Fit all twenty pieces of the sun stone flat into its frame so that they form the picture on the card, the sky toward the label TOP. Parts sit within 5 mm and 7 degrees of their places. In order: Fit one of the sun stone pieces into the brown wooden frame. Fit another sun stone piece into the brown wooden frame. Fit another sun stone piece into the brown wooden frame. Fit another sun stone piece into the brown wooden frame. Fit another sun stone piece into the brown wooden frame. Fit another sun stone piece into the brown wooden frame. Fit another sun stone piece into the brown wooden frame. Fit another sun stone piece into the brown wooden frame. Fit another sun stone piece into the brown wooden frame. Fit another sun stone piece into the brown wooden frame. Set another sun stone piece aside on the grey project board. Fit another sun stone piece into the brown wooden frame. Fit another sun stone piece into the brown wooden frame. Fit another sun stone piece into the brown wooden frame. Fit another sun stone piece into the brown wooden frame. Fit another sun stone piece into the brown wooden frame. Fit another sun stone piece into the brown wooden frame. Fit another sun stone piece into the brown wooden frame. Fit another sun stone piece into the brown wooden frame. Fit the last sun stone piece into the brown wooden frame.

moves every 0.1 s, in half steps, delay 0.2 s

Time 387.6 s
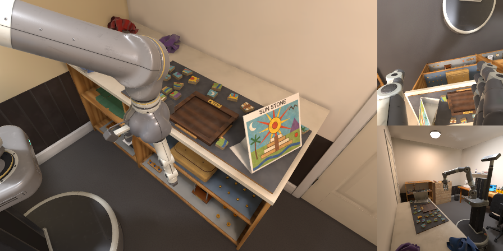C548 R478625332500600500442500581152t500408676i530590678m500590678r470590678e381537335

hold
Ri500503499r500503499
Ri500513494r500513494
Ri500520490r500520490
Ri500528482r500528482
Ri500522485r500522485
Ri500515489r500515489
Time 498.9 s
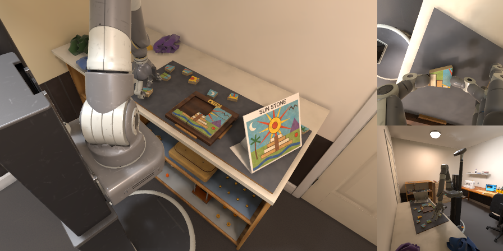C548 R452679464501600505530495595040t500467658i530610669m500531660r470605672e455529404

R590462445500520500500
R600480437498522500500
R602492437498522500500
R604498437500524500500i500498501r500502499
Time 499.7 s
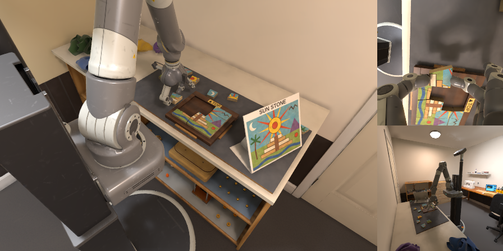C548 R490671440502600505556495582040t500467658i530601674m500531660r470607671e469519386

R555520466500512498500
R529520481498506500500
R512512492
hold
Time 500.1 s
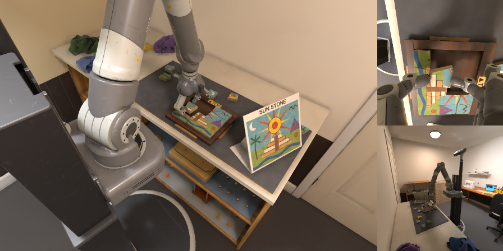C548 R505675430503600504565495576040t500467658i530600675m500531660r470608670e478520384

R500500500500500498500
hold
R500500500
R500502500
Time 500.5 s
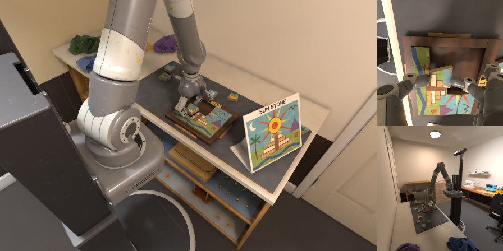C548 R506676430503600504566495575040t500467658i530600675m500531660r470608670e479521386

R500512500
R502520502
R502520500
R500512498t500503499i500499500m500495498
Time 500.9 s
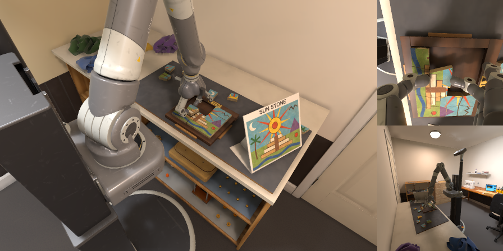C548 R506679430503600503566495575040t500467658i530600675m500531660r470608670e480523388

R498506496502500500500t500501500m500498500
R498502496t500499500i500501500m500501500
Rt500497500i500501500m500502500
R500500498t500496500m500503500
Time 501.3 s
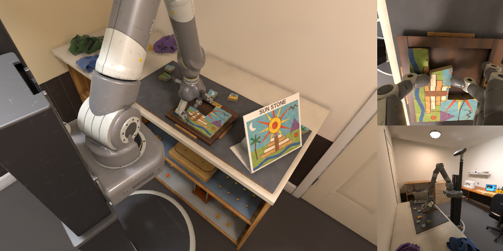C548 R506681429503600504566495575040t500467658i530599675m500531661r470608670e481523389

hold
hold
hold
R500492500
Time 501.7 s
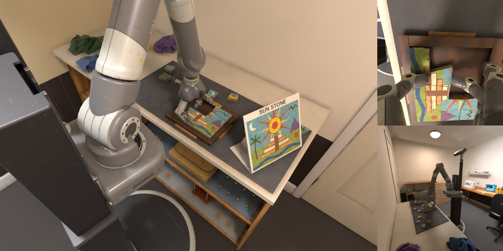C548 R506681429503600504566495575046t500464658i530600675m500534661r470608670e481523388

R498480506t500502500i500525482m500498499r500517486
R485460528500498500500t500501500i500524483r500516487
R472446555500496500500t500503499i500513491m500494498r500509493
R460456583498494500500t500499501i500508493m500499500r500506495
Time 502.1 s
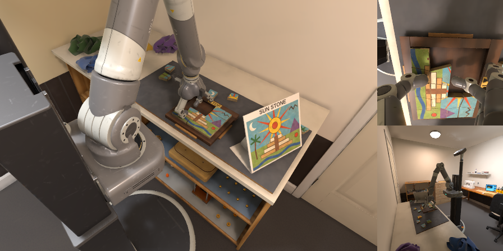C548 R505678430503600504566495575045t500464658i530611668m500533660r470615665e480522387

R451472603498494500500t500501499i500501499m500497499r500501500
R447486613500492500500t500501500i500505496m500501501r500503497
R447492613500492500500r500501499
R447496611500492500500r500503498
